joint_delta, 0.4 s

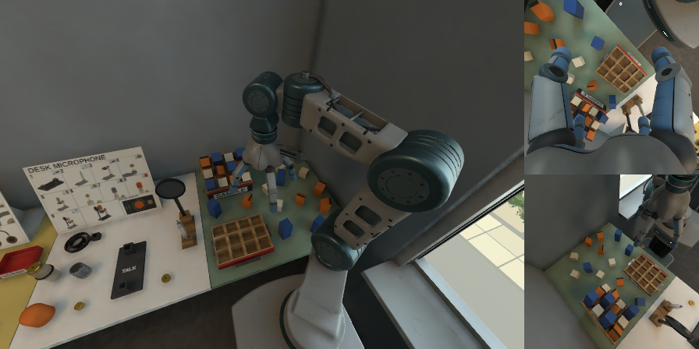R joints 43 -71 -15 105 -24 90 -37, 385 32 355, 0 0 -100, 0 100 0, 160, tips 0 -93 158, 93 0 158, 0 93 158, -93 0 158. Torso joints 586. Base. Camera 17 141 780, 67 -19 -72, -27 -96 0

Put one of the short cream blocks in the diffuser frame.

R353693431586692482252484t500512500i488500500m500488500r512500500 B500500500
